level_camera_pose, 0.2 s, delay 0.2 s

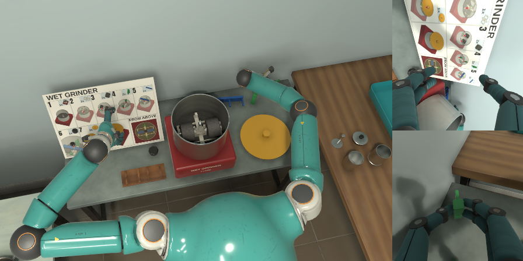R 364 1342 941, 65 67 35, 52 -6 -85, 12, tips 0 -14 144, 12 15 146, -12 15 146. L -275 1134 621, 6 65 76, -14 -75 65, 81, tips 0 50 145, 12 -49 147, -12 -49 147. Base. Camera 1402, 1 89 46, 100 -1 0
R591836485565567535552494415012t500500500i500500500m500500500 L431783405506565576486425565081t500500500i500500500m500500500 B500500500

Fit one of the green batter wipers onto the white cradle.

R590830485565567536553494415000t500528484i500477489m500477490 L431783405506565576486425565082
